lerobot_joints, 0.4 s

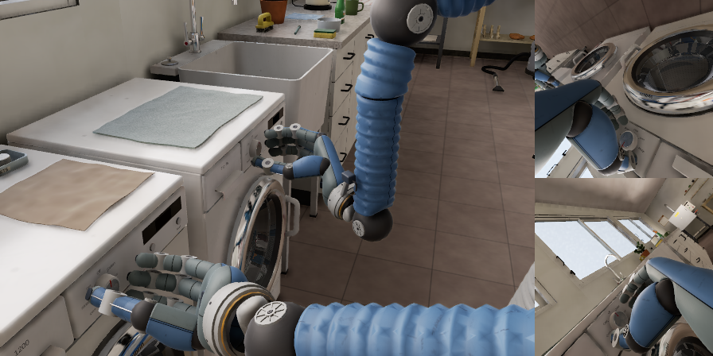R joints 74 -10 -4 78 73 101 80, 645 -449 671, 90 -44 1, -42 -86 30, 64, tips 26 30 198, 37 119 200, 7 120 200, -22 121 194. L joints 56 26 97 58 -18 -21 140, 908 48 668, 90 -43 0, 36 75 55, 64, tips 26 -30 198, 37 -120 200, 7 -120 199, -22 -121 194. Torso joints 178. Camera 760 617 1137, -9 -89 -45, -99 10 0
{"right_j1.pos": 74.4, "right_j2.pos": -10.4, "right_j3.pos": -3.7, "right_j4.pos": 77.8, "right_j5.pos": 73.3, "right_j6.pos": 101.1, "right_j7.pos": 79.8, "right_grip.pos": 42, "right_thumb_x.pos": 25.9, "right_thumb_y.pos": 29.8, "right_thumb_z.pos": 198.0, "right_index_x.pos": 36.8, "right_index_y.pos": 119.3, "right_index_z.pos": 199.7, "right_middle_x.pos": 7.3, "right_middle_y.pos": 119.9, "right_middle_z.pos": 199.7, "right_ring_x.pos": -21.8, "right_ring_y.pos": 121.1, "right_ring_z.pos": 193.8, "left_j1.pos": 56.3, "left_j2.pos": 25.7, "left_j3.pos": 97.2, "left_j4.pos": 58.2, "left_j5.pos": -18.4, "left_j6.pos": -21.4, "left_j7.pos": 140.0, "left_grip.pos": 42, "left_thumb_x.pos": 26.2, "left_thumb_y.pos": -29.7, "left_thumb_z.pos": 198.0, "left_index_x.pos": 36.8, "left_index_y.pos": -119.7, "left_index_z.pos": 199.7, "left_middle_x.pos": 7.3, "left_middle_y.pos": -120.2, "left_middle_z.pos": 199.3, "left_ring_x.pos": -21.8, "left_ring_y.pos": -121.2, "left_ring_z.pos": 193.7, "t1.pos": 177.9}

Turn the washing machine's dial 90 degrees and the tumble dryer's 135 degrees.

{"right_j1.pos": 74.6, "right_j2.pos": -10.1, "right_j3.pos": -4.2, "right_j4.pos": 77.2, "right_j5.pos": 72.4, "right_j6.pos": 100.1, "right_j7.pos": 78.9, "right_grip.pos": 41, "right_thumb_x.pos": 26.0, "right_thumb_y.pos": 29.6, "right_thumb_z.pos": 198.0, "right_index_x.pos": 36.8, "right_index_y.pos": 119.4, "right_index_z.pos": 199.7, "right_middle_x.pos": 7.3, "right_middle_y.pos": 120.4, "right_middle_z.pos": 199.5, "right_ring_x.pos": -21.8, "right_ring_y.pos": 121.0, "right_ring_z.pos": 193.8, "left_j1.pos": 56.7, "left_j2.pos": 24.0, "left_j3.pos": 97.5, "left_j4.pos": 55.4, "left_j5.pos": -18.9, "left_j6.pos": -22.5, "left_j7.pos": 140.3, "left_grip.pos": 42, "left_thumb_x.pos": 26.4, "left_thumb_y.pos": -30.3, "left_thumb_z.pos": 198.2, "left_index_x.pos": 36.7, "left_index_y.pos": -120.0, "left_index_z.pos": 199.7, "left_middle_x.pos": 7.3, "left_middle_y.pos": -120.5, "left_middle_z.pos": 199.4, "left_ring_x.pos": -21.8, "left_ring_y.pos": -121.1, "left_ring_z.pos": 193.7, "t1.pos": 178.2}
